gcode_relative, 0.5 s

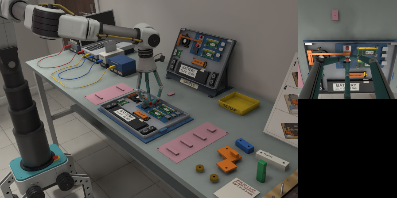R 409 -632 38, -1 -1 -100, -45 -89 1, 14, tips 0 -13 199, 12 7 199, -11 7 199. Base. Camera -231 -1670 680, 46 76 -46, 83 -56 -8

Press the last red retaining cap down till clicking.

G91 G1 X-0.1 Y-0.5 Z5.3 A0.0 B0.0 C0.0 S20.2
M100 (thumb) 0.0 -4.1 0.1
M100 (index) 0.6 0.1 -0.9
M100 (middle) -0.1 0.2 -1.0
